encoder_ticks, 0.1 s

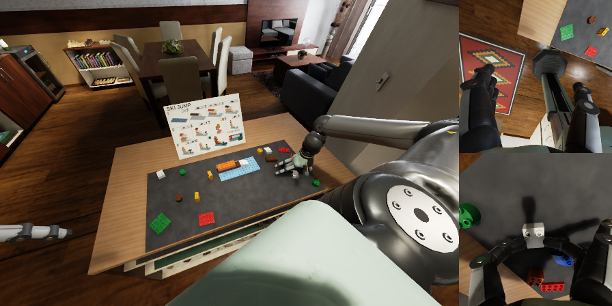R joints 100 97 -126 100 -63 -5 42, 321 -581 24, 2 2 -100, 64 77 3, 25, tips 0 -23 129, 23 101 130, 0 19 131, -23 101 130. L joints -10 135 41 137 -66 45 -102, 351 249 384, 0 0 -100, 0 -100 0, 126, tips 0 76 145, 23 -74 147, 0 -74 147, -23 -74 147. Torso joints 785. Base. Head -33 48. Camera 119 -44 690, 56 -36 -74, -54 -84 0
3185,3146,614,3185,1331,1995,2526,25,0,-23,129,23,101,130,0,19,131,-23,101,130,1932,3580,2510,3604,1299,2561,884,126,0,76,145,23,-74,147,0,-74,147,-23,-74,147,785,0,0,2048,1676,2592

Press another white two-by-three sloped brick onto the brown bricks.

3185,3147,614,3185,1332,1995,2525,10,0,-8,119,23,93,136,0,-7,113,-23,95,135,1932,3580,2510,3604,1298,2562,884,126,0,76,145,23,-74,147,0,-74,147,-23,-74,147,785,0,0,2048,1677,2592
